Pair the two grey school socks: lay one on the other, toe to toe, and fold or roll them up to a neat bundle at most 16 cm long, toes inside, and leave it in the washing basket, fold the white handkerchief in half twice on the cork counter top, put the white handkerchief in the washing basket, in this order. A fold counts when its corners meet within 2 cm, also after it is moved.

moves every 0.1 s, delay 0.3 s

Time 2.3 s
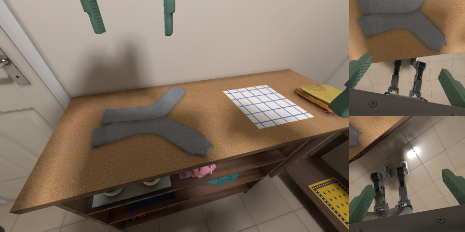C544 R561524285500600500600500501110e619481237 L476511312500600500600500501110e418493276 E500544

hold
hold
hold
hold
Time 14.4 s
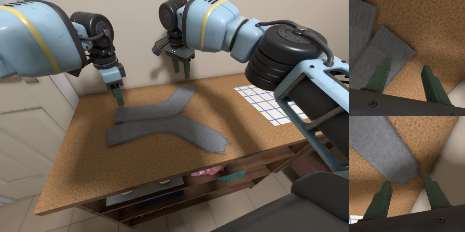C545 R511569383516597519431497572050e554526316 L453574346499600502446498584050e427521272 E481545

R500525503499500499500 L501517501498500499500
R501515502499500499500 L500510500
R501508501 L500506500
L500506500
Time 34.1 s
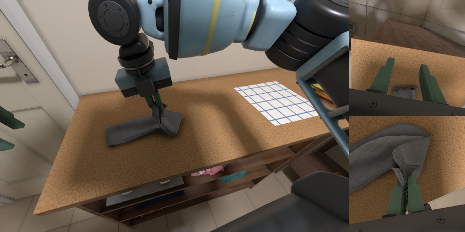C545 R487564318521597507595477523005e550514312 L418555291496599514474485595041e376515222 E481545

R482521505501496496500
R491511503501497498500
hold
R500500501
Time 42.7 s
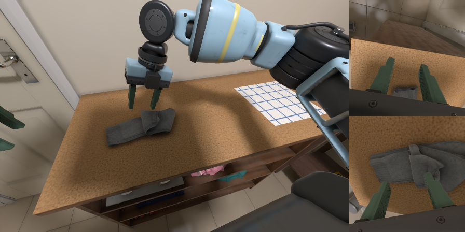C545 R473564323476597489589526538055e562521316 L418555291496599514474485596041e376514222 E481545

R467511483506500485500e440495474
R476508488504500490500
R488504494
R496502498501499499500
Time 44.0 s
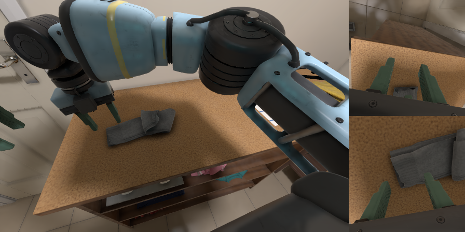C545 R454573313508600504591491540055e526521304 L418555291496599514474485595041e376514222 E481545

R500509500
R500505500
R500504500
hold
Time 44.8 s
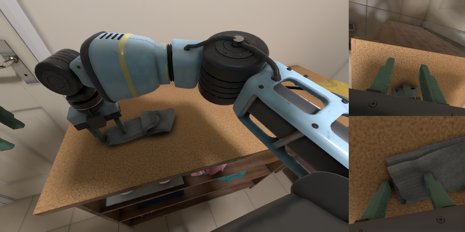C545 R454584313508600504591491540055e527526305 L418555291496599515474485595041e376514222 E481545

R508502503500500499490
R502502501500500500490
R500503500500500500492
R500503501500500500490
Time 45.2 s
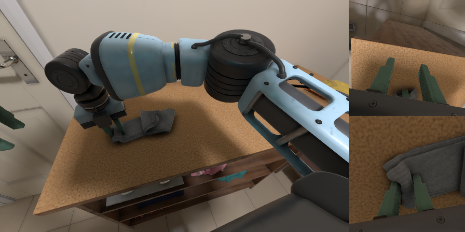C545 R457584314508600504592491539016e530525307 L418555291496599514474485595041e376514222 E481545

R501503501500500500490
R500503501500499500490
R500503501500499500490
R499503499500500500492
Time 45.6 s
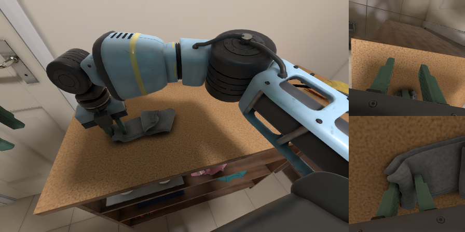C545 R458584315508600504592491539023e531525308 L418555291496599515474485595041e376514222 E481545

R498503499499500500493
hold
hold
hold
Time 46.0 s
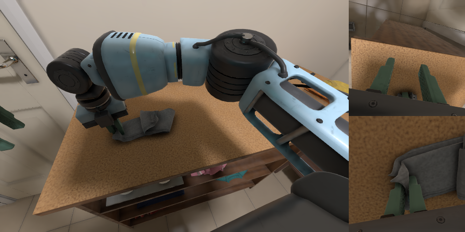C545 R458584315509600504592491539007e530525308 L418555291496599514474485595041e376514222 E481545

R500493499
R501482500500500501500
R503471502499500503500
R505467503498500504500
R505477502499500503500
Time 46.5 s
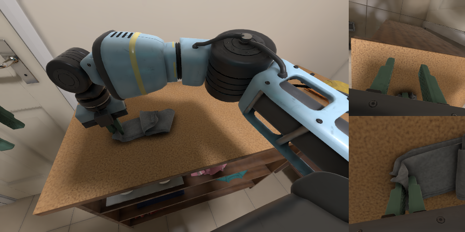C545 R458582315509600503591491539007e531524307 L418555291496599514474485596041e376514222 E481545

hold
hold
hold
hold
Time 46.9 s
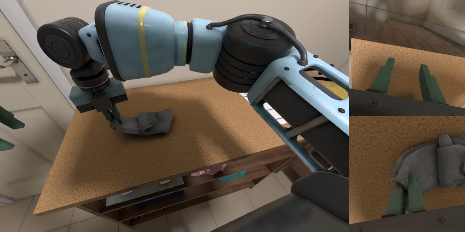C545 R460571315504600502592495539007e535520308 L418555291496599514474485595041e376514222 E481545

hold
R513492506497500506500e523494508
R527483512495500511500e548496516
R537481517494500515500e562501518
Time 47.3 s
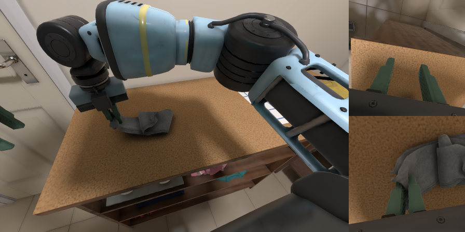C545 R460571315504600502592495539007e535520308 L418555291496599514474485595041e376514222 E481545

R540486518492500518500
R540494517491500520500
R539503517491500521500
R539512516491500520500
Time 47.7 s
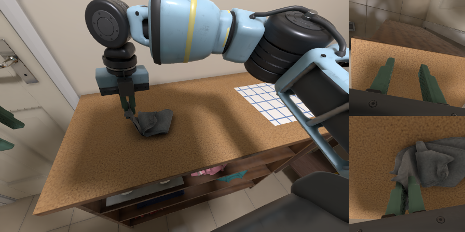C545 R474564322483598493590519539006e560520315 L418555291496599515474485595041e376514222 E481545

R537518515492500518500e558532494
R529519512494500513500
R519516508496500508500
R509509504498500504500
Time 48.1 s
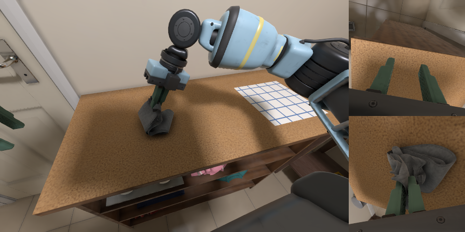C545 R491569329454587481580549535006e589534316 L418555291496599515474485595041e376514222 E481545

R503503502
hold
hold
hold
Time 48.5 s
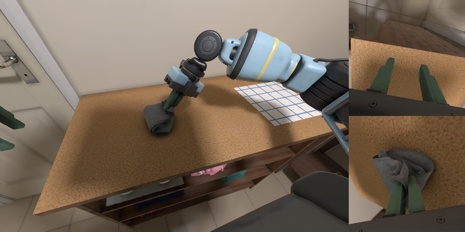C545 R496573332448582478575557533006e596540314 L418555291496599514474485595041e376514222 E481545

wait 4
R504503501499500502500
R508506503499500503500
R508508503499500503500
R506507503498500503500
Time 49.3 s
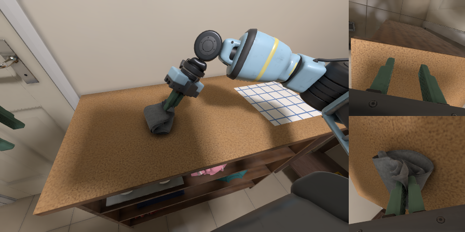C545 R496573332448582478575557533006e597540314 L418555291496599514474485595041e376514222 E481545

R503504502
hold
hold
hold
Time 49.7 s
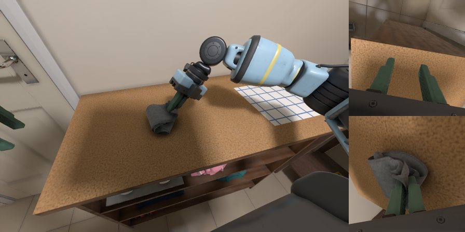C545 R499576333444579476573561531006e599543313 L418555291496599514474485595041e376514222 E481545

R501500500500500500523
hold
hold
hold
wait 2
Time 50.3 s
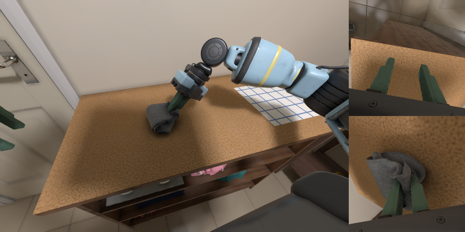C545 R500576333444579476573561531027e600543313 L418555291496599514474485595041e376514222 E481545

R501499500
R505498502
R512494505
R520488508
R520486508
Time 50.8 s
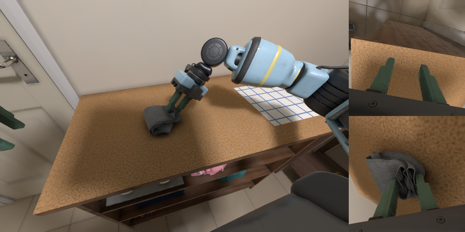C545 R500576333444579476573561531029e600543312 L418555291496599514474485595041e376514222 E481545

R511492505
hold
R500500500
R500500500
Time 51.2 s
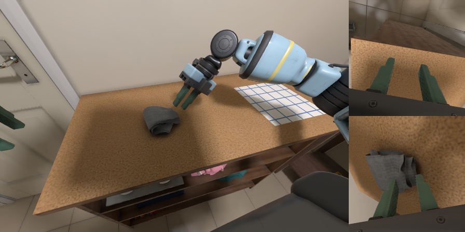C545 R507571337444579476573561531029e604542311 L418555291496599514474485595041e376514222 E481545

hold
R500500500501499500540
R500499499503494499540
R500498499505488498540e491494504
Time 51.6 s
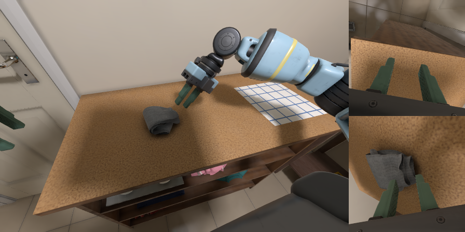C545 R508571337444579476573561531029e604542311 L418555291496599514474485595041e376514222 E481545

R499497498508482497540
R499496497510478496540
R500497498511476496530
R500496499511476496500
